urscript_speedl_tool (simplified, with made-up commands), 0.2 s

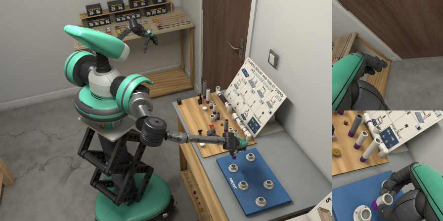R 252 1156 969, 2 100 3, 60 -4 80, 13, tips 15 33 124, 24 61 125, 6 61 125, -10 43 56, -22 42 51. L -167 990 1739, 0 100 0, -63 0 -77, 96, tips 15 12 123, 21 -106 124, 4 -106 125, -13 -107 122, -28 -104 102. Base. Camera 1298, -5 66 75, 100 7 0

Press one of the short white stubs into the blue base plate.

right: speedl(in_tool([-0.030, -0.040, 0.124, 0.00, 0.00, 0.00]), a=5)
right: rq_move(255)
right: set_thumb([0.000, 0.000, 0.000])
right: set_index([0.000, 0.000, 0.000])
right: set_middle([0.000, 0.000, 0.000])
right: set_ring([0.000, 0.000, 0.000])
right: set_little([0.000, 0.000, 0.000])
left: speedl(in_tool([0.000, 0.000, 0.000, 0.00, 0.00, 0.00]), a=5)
left: rq_move(0)
left: set_thumb([0.000, 0.000, 0.000])
left: set_index([0.000, 0.000, 0.000])
left: set_middle([0.000, 0.000, 0.000])
left: set_ring([0.000, 0.000, 0.000])
left: set_little([0.000, 0.000, 0.000])
set_base([0.000, 0.000, 0.00])
